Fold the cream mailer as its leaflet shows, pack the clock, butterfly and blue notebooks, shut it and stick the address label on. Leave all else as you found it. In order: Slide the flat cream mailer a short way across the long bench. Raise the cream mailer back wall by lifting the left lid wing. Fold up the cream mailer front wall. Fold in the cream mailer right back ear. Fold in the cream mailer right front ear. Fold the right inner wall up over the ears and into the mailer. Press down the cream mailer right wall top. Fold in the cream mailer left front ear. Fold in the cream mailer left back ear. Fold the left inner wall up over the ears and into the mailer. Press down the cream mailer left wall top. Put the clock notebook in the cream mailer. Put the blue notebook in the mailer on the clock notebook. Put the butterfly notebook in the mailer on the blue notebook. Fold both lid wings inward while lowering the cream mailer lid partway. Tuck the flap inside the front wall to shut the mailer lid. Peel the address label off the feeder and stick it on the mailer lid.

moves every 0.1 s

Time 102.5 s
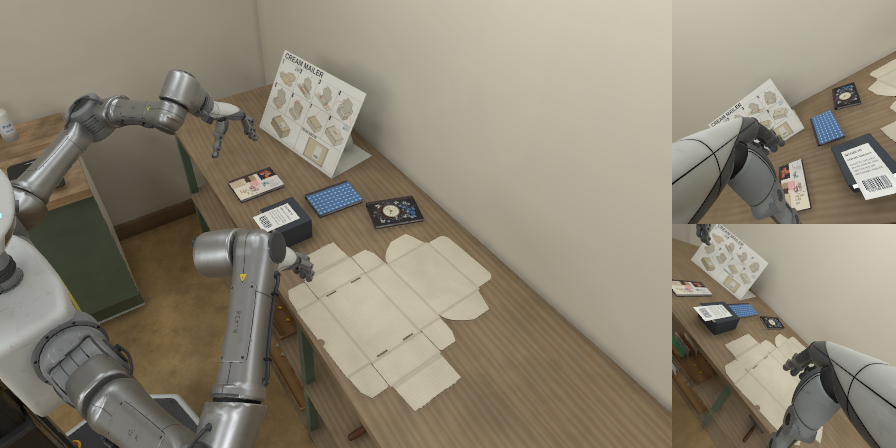C545 R472697407500600500570500572104t509490633i525612635m507613635r489613631e457674306 L434694527500600500430500428104t509510633i525388635m506387635r489387631e338678537

R498499500 L498499500
R498497500 L498498500
R498494499e499493500 L498494500e501495500
R498488499e500488500 L498488500e501489500
R498483499e500481500 L498482500e501484500
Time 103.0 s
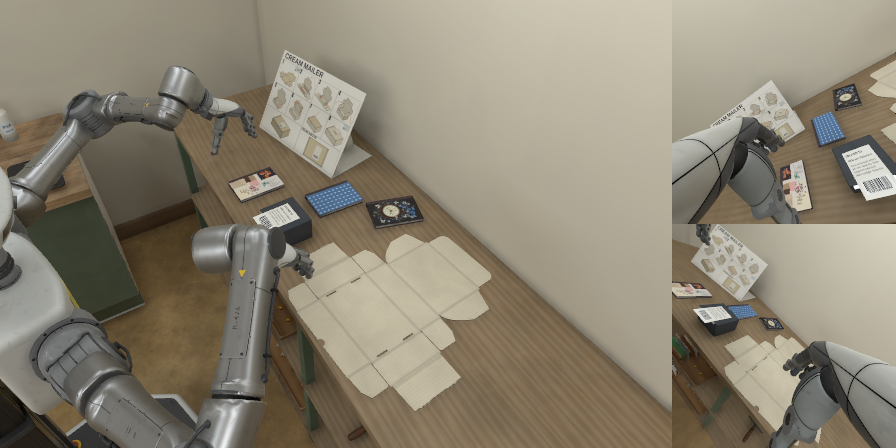C545 R472694407500600500570500572104t509490633i525612635m507613635r489613631e457672306 L434691527500600500430500428104t509510633i525388635m506387635r489387631e338676537

R498478500e499476500 L498478500e502480500
R498473500e498472501 L499473500e502477499
R499472500e497472501 L499472500e502476499
R499476499e498475500 L498476499e502479499
R498478499e498476500 L498478499e501480500
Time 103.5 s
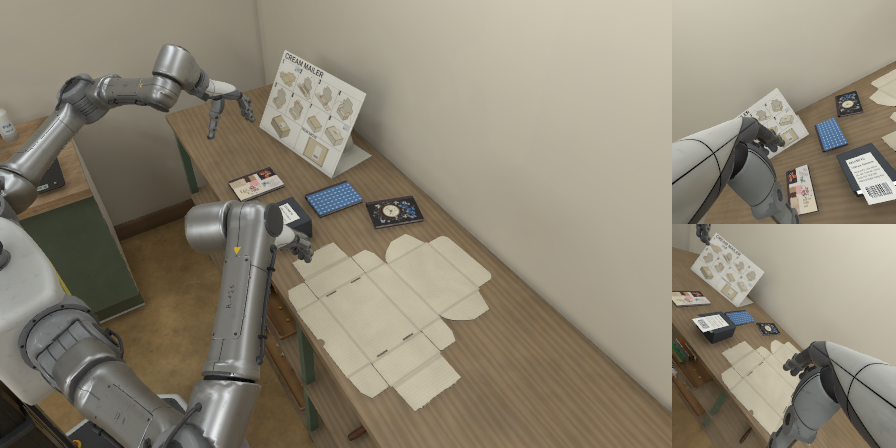C545 R472681407500600500570500572104t509490633i525612635m507613635r489613631e457660306 L434678527500600500430500428104t509510633i525388635m506387635r489387631e338664537

R498478499e499476500 L498478500e501480500
R498477500e499475500 L498477500e501479500
R498476500e499475500 L498477500e502479500
R498476500e499475500 L498477500e502479500
R498477499e499475500 L499477500e502478500
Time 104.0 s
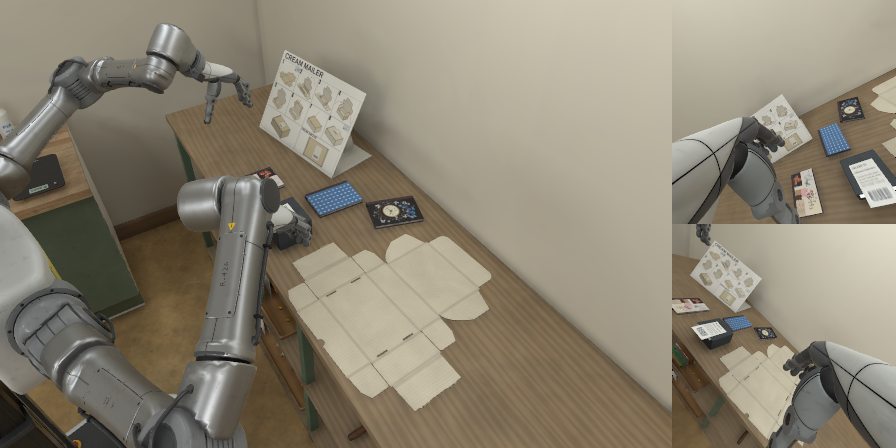C545 R472669407500600500570500572104t509490633i525612635m507613635r489613631e457648306 L434666527500600500430500428104t509510633i525388635m506387635r489387631e338652537

R498477499e499475500 L499477500e501478500
R498477499e499475500 L498477500e501478500
R498477500e499475500 L498477500e501479500
R498477500e499475500 L498477500e501479500
R498476500e499475500 L498477500e501479500
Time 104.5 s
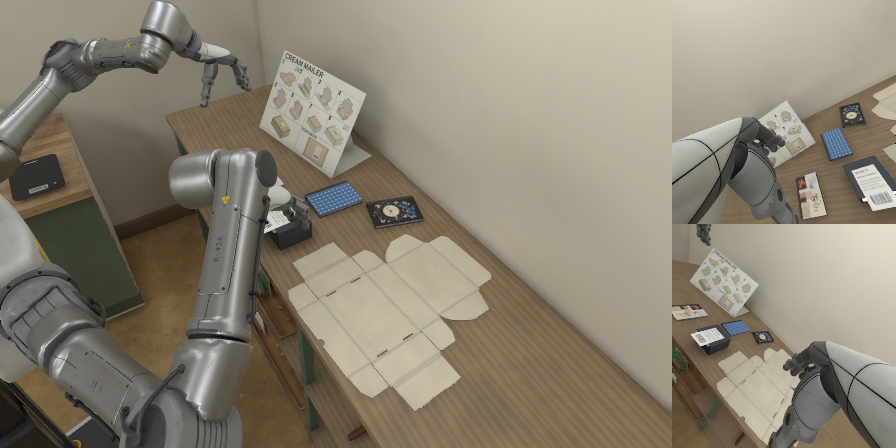C545 R472658407500600500570500572104t509490633i525612635m507613635r489613631e457636306 L434655527500600500430500428104t509510633i525388635m506387635r489387631e338640537

R499477499e499475500 L498478499e501479500
R498477499e499475500 L498477499e501479500
R498478499e499475500 L498477500e501479500
R498479500e500477500 L498479500e501480500
R498484500e501480500 L498484500e500483501
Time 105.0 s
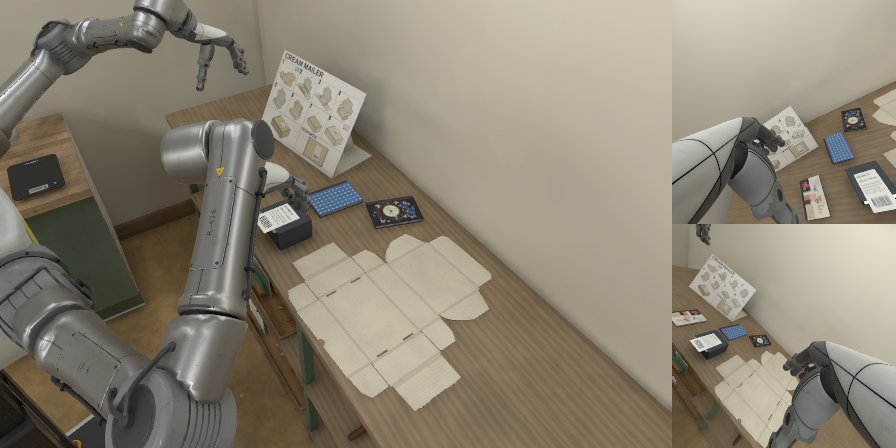C545 R472646407500600500570500572104t509490633i525612635m507613635r489613631e457625306 L434644526500600500430500428104t509510633i525388635m506387635r489387631e338629537

R498490500 L498490500e500491501
Le501496500
hold
hold
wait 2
Rt500498500i500503499m500501500
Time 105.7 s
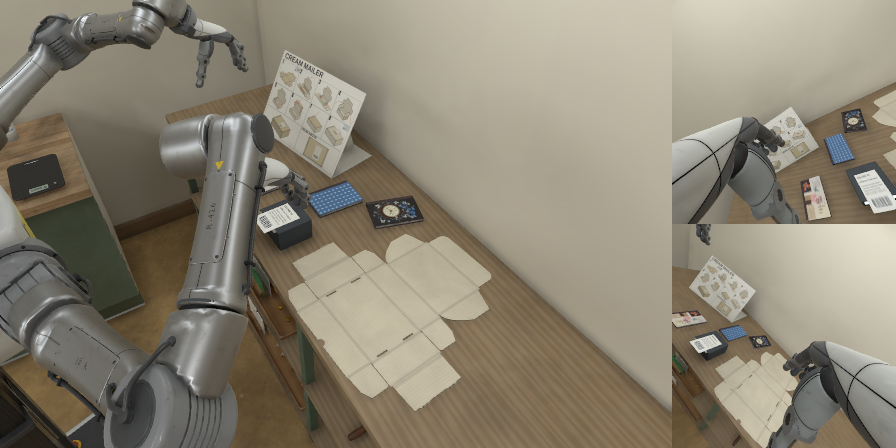C545 R472645407500600500570500572104t509490633i525612635m507613635r489613631e458622306 L434642527500600500430500428104t509510633i525388635m506387635r489387631e338626537

Rt499491496i500512494m500507496r500503499
Rt498481490i500522486m500514491r500512493
Rt498476485i500525480m500521485r500520487
R498498499t498481487m500519484r500521484
Rt499489491i500509489r500518484
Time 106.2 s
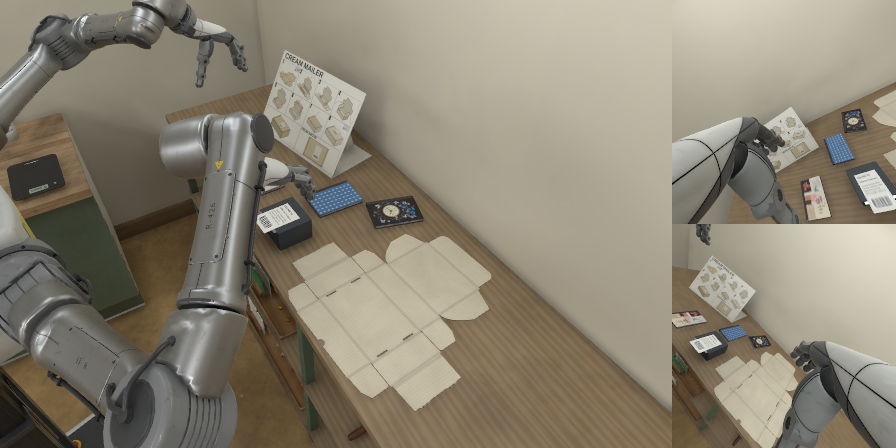C545 R472645407500600500570500572104t506465619i525638616m507634620r489632619e458622306 L434642527500600500430500428104t509510633i525388635m506387635r489387631e338626537

Ri500504496m500509492r500510490
Ri500502498r500505494
Rr500502498
Lt500502500i500498499m500499500
Lt499509497i500488495m500493497r500497499
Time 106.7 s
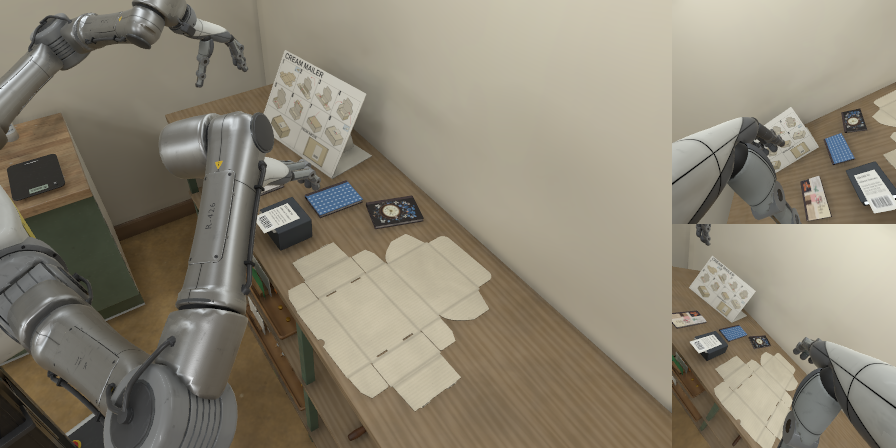C545 R472645407500600500570500572104t506461615i525642612m507643613r488643608e458622306 L434642527500600500430500428104t509511633i525387635m506387635r489387631e338626537

Lt498519490i500479487m500484490r500492495
Lt497524485i500475480m500477483r500482488
Lt498519486i500482482m500479482r500475482
Lt499511491m500489489r500483486
Lm500493493
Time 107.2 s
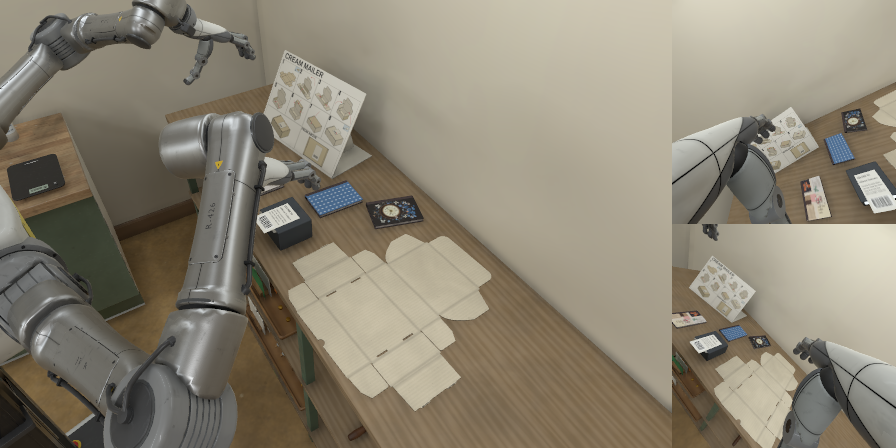C545 R472645407500600500570500572104t506461615i525642612m507643613r488643608e458622306 L434642527500600500430500428104t506538616i525359613m507361615r489362614e338626537

Lr500495494
hold
B500497499
B501490495
B502480491
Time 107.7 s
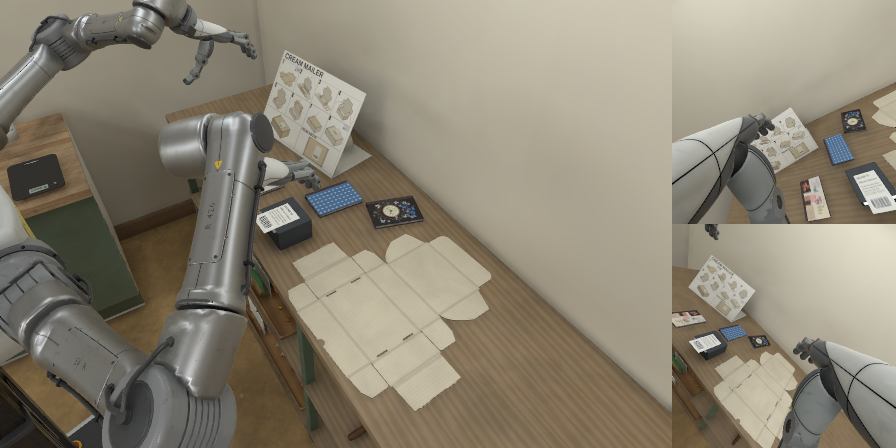C545 R472645406500600500570500571104t506461615i525642612m507643613r488643608e458623304 L435642526500600500430500429104t506539615i525358612m507357612r488357608e340626536

B503470486
B504460482
B504452478
B504445475
B505441472
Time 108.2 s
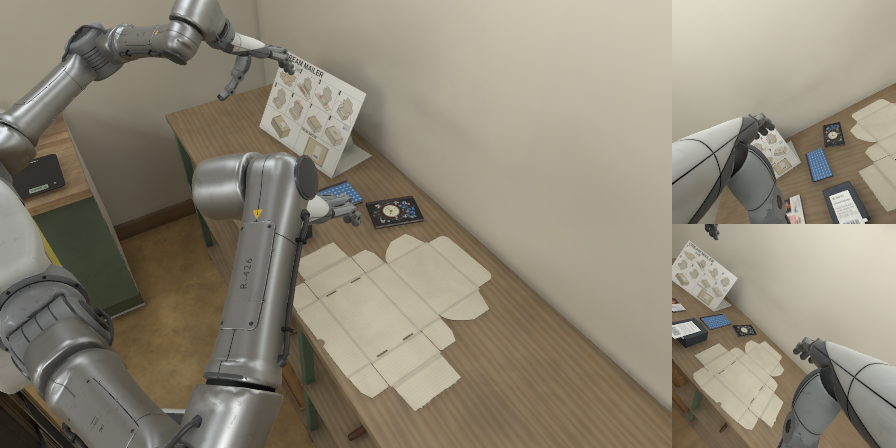C545 R490645381500600500575500566104t506461615i525642612m507643613r488643608e469623282 L461642504500600500425499434104t506539615i525358612m507357612r489357608e367626521

B505438471
B505437470
B505437471
B505439472
B504443474
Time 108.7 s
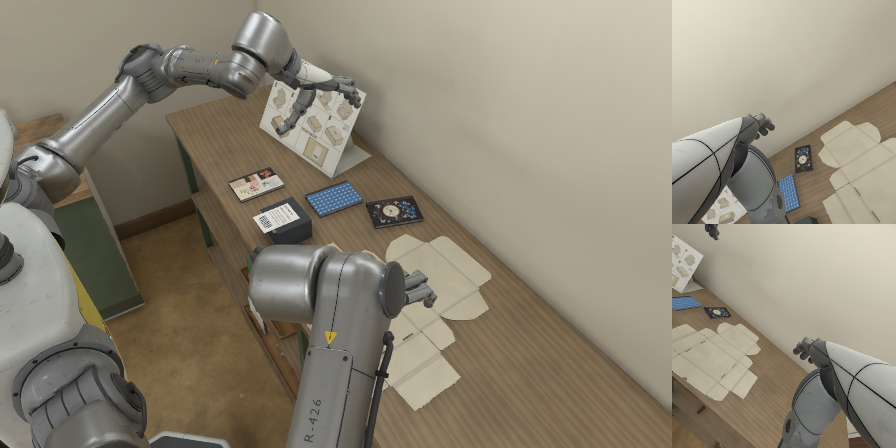C545 R513645343500600500581500558104t506461615i525642612m507643613r488643608e481623247 L497642468499600500419499442104t506539615i525358612m507357612r489357608e405626496

B504449476
B504456479
B503465483
B502475488
B501486493
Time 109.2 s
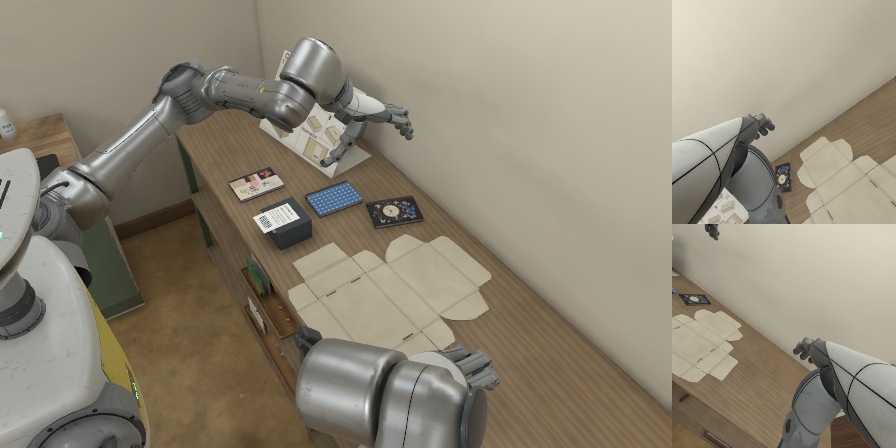C545 R526645316500600500585500552104t506461615i525642612m507643613r488643608e486621223 L518642442499600500415499448104t506539615i525358612m507357612r489357608e427626477

hold
hold
hold
hold
hold
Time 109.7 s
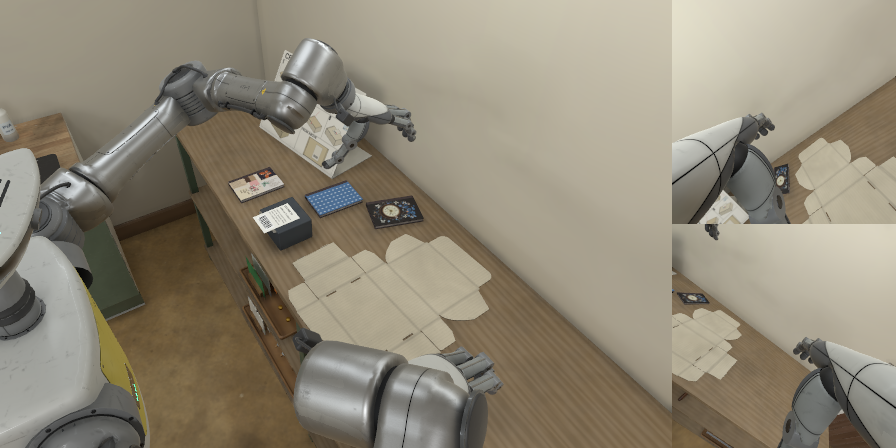C545 R525645316500600500585500552104t506461615i525642612m507643613r488643608e487622222 L519642442500600500415500448104t506539615i525358612m507357612r489357608e429626476

hold
hold
hold
hold
hold
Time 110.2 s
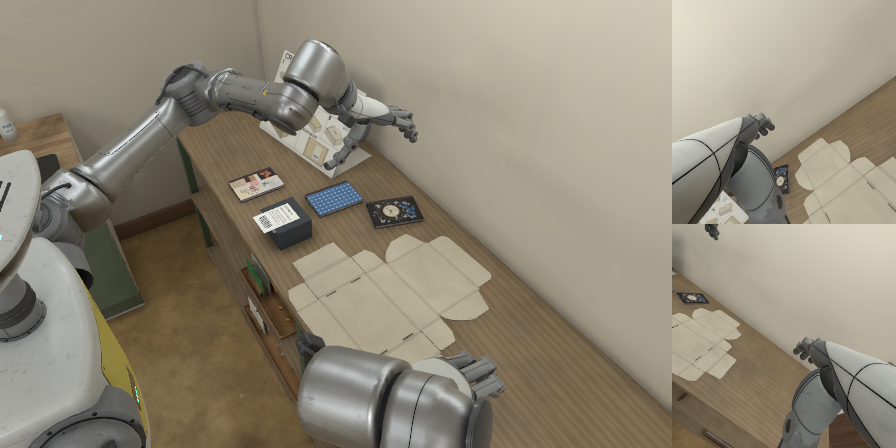C545 R526645315500600500585500552104t506461615i525642612m507643613r488643608e487622222 L519642441500600500415500448104t506539615i525358612m507357612r489357608e429626476

hold
R499500500501500501500
R497500503503501502500
R495501509507503505500
R494502514512505509500
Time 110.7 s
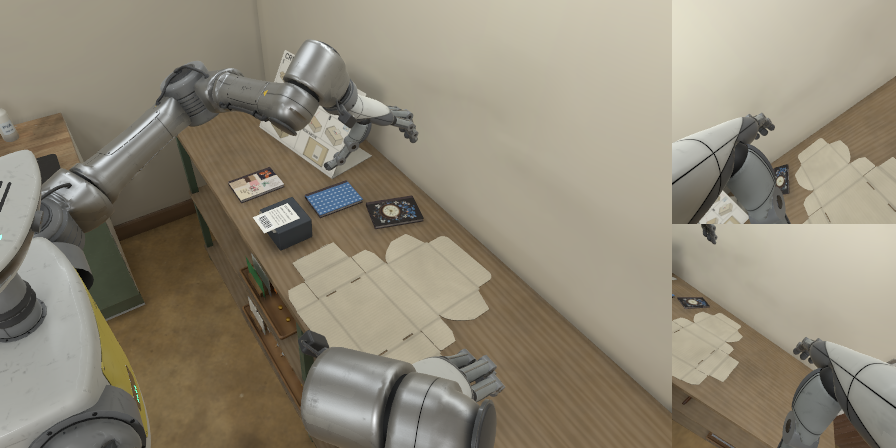C545 R525645317496600505586501550104t506461615i525642612m507643613r488643608e487623222 L519642441499600500415500448104t506539615i525358612m507357612r489357608e429626475

R494502519517507513500
R493501524522508517500e508518499
R493499528525511521500e510522499
R493496531528513526500e511525500
R494491534531515532500e512527502
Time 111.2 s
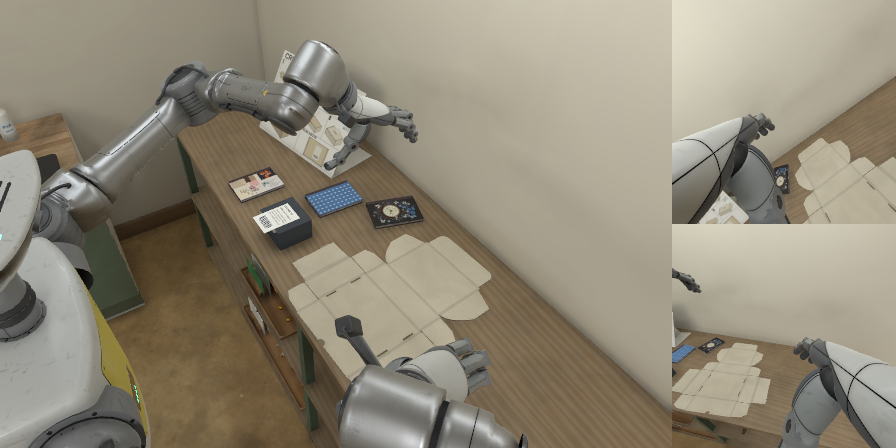C545 R522645332469584545592514537104t506461615i525642612m507643613r488643608e491631221 L519642441499600500415500448104t506539615i525358612m507357612r489357608e429626475

R498486535533517538500
R503481534534518544500
R510478532535520550500
R519477530534520556500
R529479527533520562500e518540514
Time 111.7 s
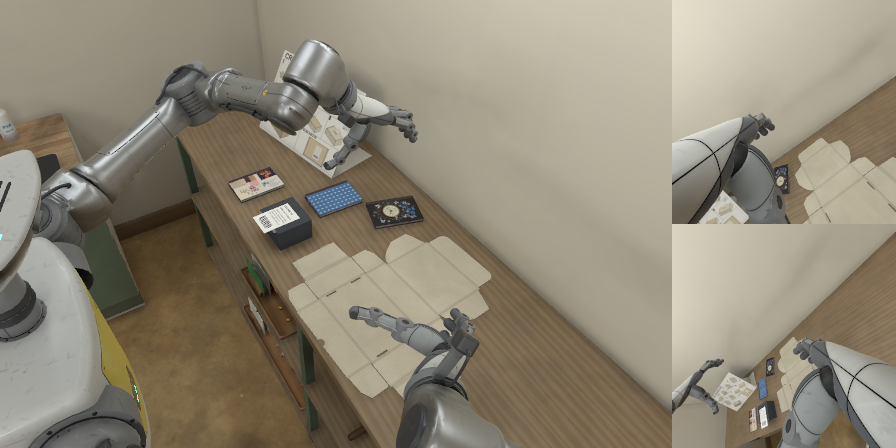C545 R525632351455506589570564531104t506461615i525642612m507643612r488643608e498648224 L519642441500600500415500448104t506539615i525358612m507357612r489357608e429626476

R539486524532519568500e516539515
R547496521530517573500
R553509520528516576500
R557526522526514579500
R556543524524513580500
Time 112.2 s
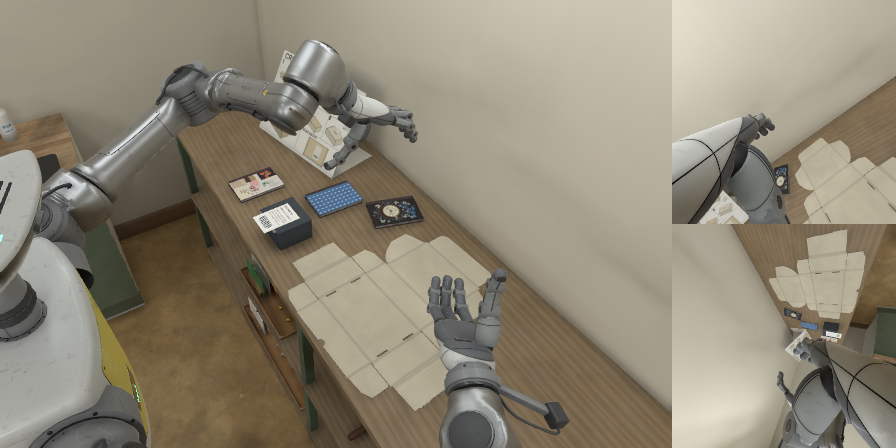C545 R554631362529441576479573565104t506461615i525642612m507643612r488643608e507668235 L519642441500600500415500448104t506539615i525358612m507357612r489357608e429626476

R553556527523513581500
R551565530522515582500
R546574533522517582500
R534583537520519580500e517524545
R516590540516520576500e517518548
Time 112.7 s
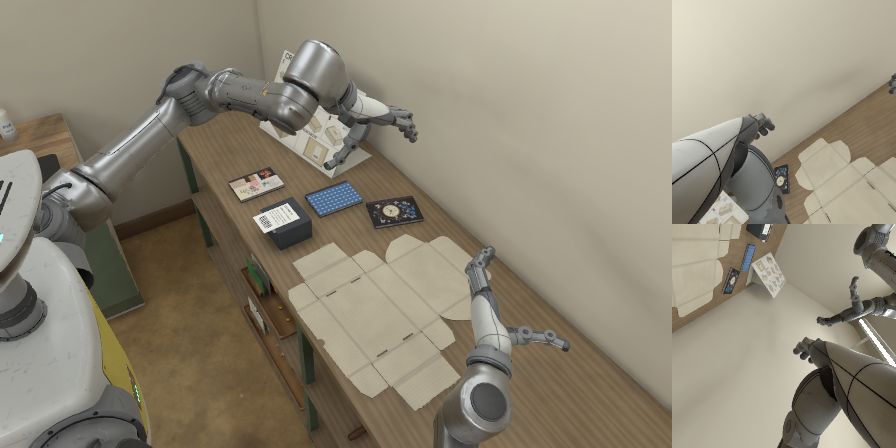C545 R583670376589515544461476589104t506461615i525642612m507643612r488643608e515684254 L519642441500600500415500448104t506539615i525358612m507357612r489357608e429626476

R499591540512522571500e515514547
R486588538507523565500e514511548
R480575533503524557500e513505548
R481558526498525546500e513499547
R482542520494524537500e512494545
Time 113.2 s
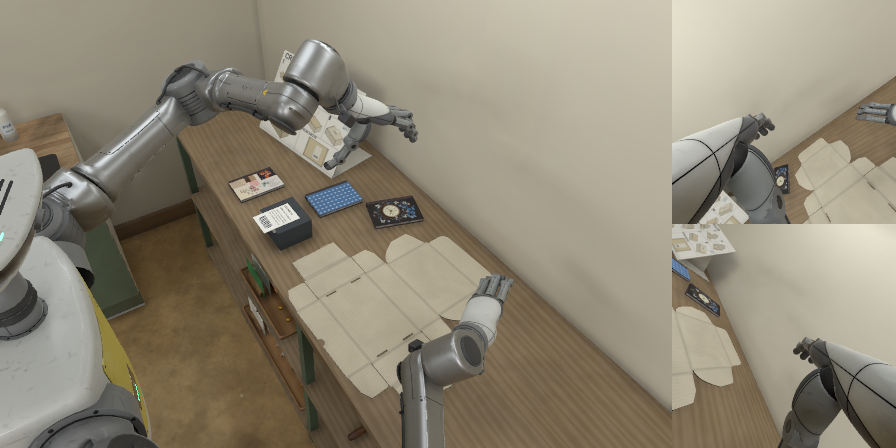C545 R578715393541589521542461582104t506461615i525642612m507643612r488643608e522690277 L519642441500600500415500448104t506539615i525358612m507357612r489357608e429626475

R482532516493522530500e511491542
R481524512492519525500e508492538
R481518509492516520500e506493533
R481513506492514516500e504493529
R484510504492511512500e503493524
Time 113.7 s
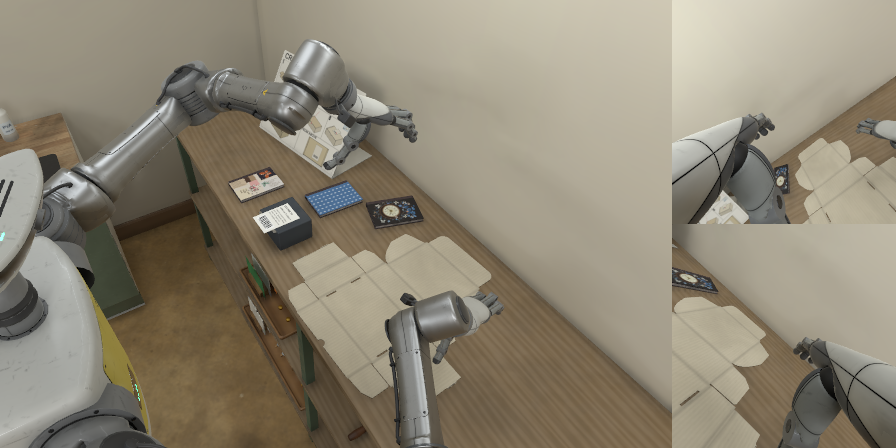C545 R567729398502600501577498564104t506461615i525642612m507643612r488643608e525686294 L519642441500600500415500448104t506539615i525358612m507357612r489357608e429626476

R487506502494508508500e502495518
R491503502496505505500e501497514
R495501500498503503500e501498509
R498499500
hold
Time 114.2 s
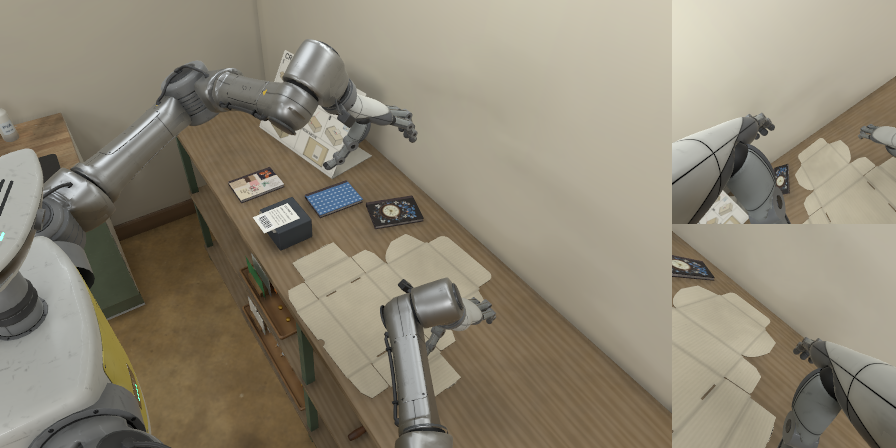C545 R563731398492600495582509556104t506461615i525642612m507643612r488643608e526684299 L519642441500600500415500448104t506539615i525358612m507357612r489357608e429626475

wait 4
R498498499
hold
hold
R499499499
hold
Ri500499501m500499501r500499501 L498500500i500501501m500501501r500501501
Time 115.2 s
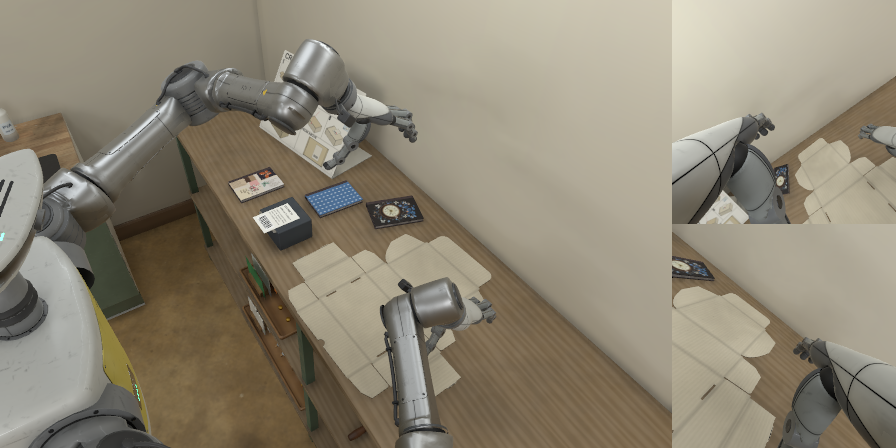C545 R563731398492600495582509556104t506461615i525642612m507643612r488643608e526684299 L519642441500600500415500448104t506539615i525358612m507357612r489357608e429626475

R499501500t500503502i500495505m500495505r500495505 L496512505t500498501i500504505m500504505r500505505
R499503500t501507505i500492508m500492508r500492508 L494526512t501494504i500507508m500508508r500508508
R498504500t501508508i500490509m500490509r500490509 L493536516499499501500t501492507i500510509m500510509r500510509
R498504500t501511509i500489509m500489509r500490509 L493538517t501489509i500511509m500511509r500510509
R499505500t501511507i500489509m500489509r500489508 L493538517t501489507i500511508m500511508r500511509
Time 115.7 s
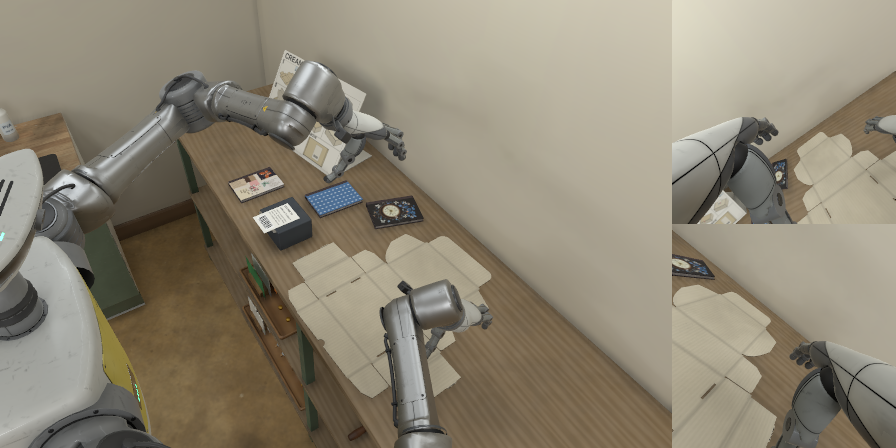C545 R563733398492600495582509556104t506470623i525631622m507631623r489632619e526685299 L517656447499600499415498447104t506530622i525369622m507368623r489368619e424634480

R499505499t501512505i500489508m500489508r500489508 L493537516500500501500t501489505i500511508m500511508r500511508
R498504499i500489507m500489507r500489507 L493536516t501492503i500511507m500511507r500511507
R498504499i500489506m500489506r500489507 L493536516499499501500i500511507m500511507r500511506e486520509
R499505500t500502500i500489505m500489504r500489505 L492537516t500497501i500511506m500511505r500511505
R499505500t500503501i500489503m500489502r500489503 L493537516t500496502i500511504m500511503r500511503
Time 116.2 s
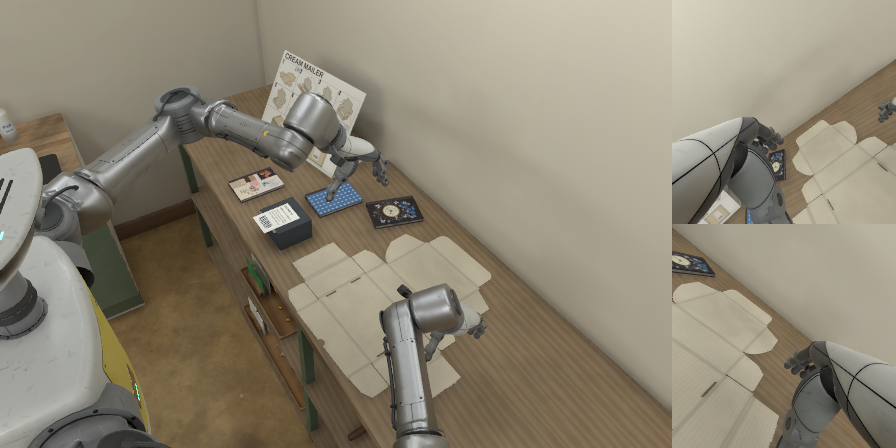C545 R563735398492600495582509556104t508483629i525614634m506614634r489614631e525686299 L514675456497600498416497447104t508518629i525385634m507386634r489386630e417645486

R499505499500500499500t501507504i500489501m500489501r500489501 L493538517t501493504i500511501m500511501r500510501
R499504499t501509504i500491500m500490500r500490500 L493538516500499501500t501493504i500511500m500511500r500510500
R499504499t501510503i500495500m500495500r500490500 L493537516t501492503i500509499m500511500r500510500
R499505499t502510502i500494500m500495500r500496500 L493537516499499500500t501491502i500504500m500505500r500505500
R499505499t501508500m500496500r500497500 L493537516t502490501i500504500m500505500r500505500e488519503
